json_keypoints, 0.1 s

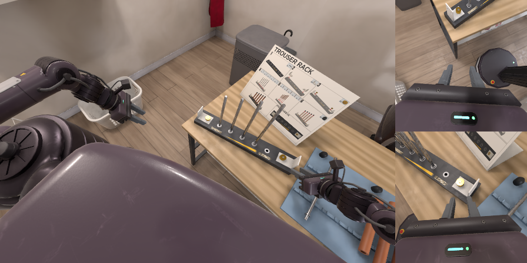R 454 -226 96, 50 39 -77, 62 -78 0, 28. L 301 414 191, 35 -36 -87, -71 -71 0, 41. Base. Head 31 60. Camera 109 35 698, 43 26 -87, 51 -86 0
{"right": {"points": [394.6, -272.8, 189.2, 439.4, -206.7, 96.5, 469.1, -244.3, 96.4]}, "left": {"points": [258.7, 457.1, 294.6, 279.2, 392.9, 190.7, 322.2, 435.9, 190.5]}, "base": [0.0, 0.0, 0.000], "head": [0.540, 1.048]}

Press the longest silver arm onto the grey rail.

{"right": {"points": [406.8, -286.2, 199.6, 442.7, -232.1, 95.9, 470.1, -271.4, 96.0]}, "left": {"points": [258.6, 457.1, 294.6, 279.1, 392.9, 190.8, 322.1, 436.0, 190.5]}, "base": [-0.1, 0.0, 0.000], "head": [0.539, 1.048]}
